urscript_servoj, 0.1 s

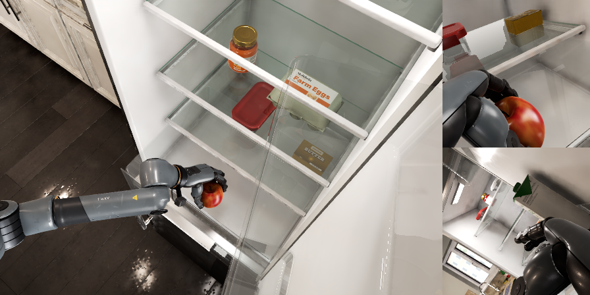R joints 11 17 1 136 -84 65 -119, 319 -9 1358, -46 87 15, 88 47 2, 96, tips 17 -13 122, 29 106 124, 6 107 125, -18 107 121. L joints -8 49 2 91 42 -39 41, 542 535 883, 26 -28 -93, -83 -56 -6, 63, tips 18 -3 124, 27 -83 125, 6 -82 124, -15 -78 121. Torso joints 741. Camera 482 160 1894, 10 46 -88, 99 -14 4
servoj([0.1895, 0.2962, 0.0144, 2.3815, -1.4663, 1.1344, -2.0721]) # right
rq_move(0) # right
set_thumb([0.017, -0.013, 0.122]) # right
set_index([0.029, 0.106, 0.124]) # right
set_middle([0.006, 0.107, 0.125]) # right
set_ring([-0.018, 0.107, 0.121]) # right
servoj([-0.1341, 0.8604, 0.0295, 1.5842, 0.7397, -0.6864, 0.7235]) # left
rq_move(87) # left
set_thumb([0.018, -0.003, 0.124]) # left
set_index([0.027, -0.083, 0.125]) # left
set_middle([0.006, -0.082, 0.124]) # left
set_ring([-0.015, -0.078, 0.121]) # left
set_torso([0.741])

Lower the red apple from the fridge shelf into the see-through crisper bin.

servoj([0.1879, 0.2961, 0.0158, 2.3822, -1.4641, 1.1353, -2.0735]) # right
servoj([-0.0750, 0.8702, -0.0464, 1.4422, 0.8942, -0.5925, 0.5430]) # left
rq_move(126) # left
set_thumb([0.019, -0.022, 0.124]) # left
set_index([0.026, -0.070, 0.124]) # left
set_middle([0.006, -0.076, 0.123]) # left
set_ring([-0.016, -0.079, 0.121]) # left
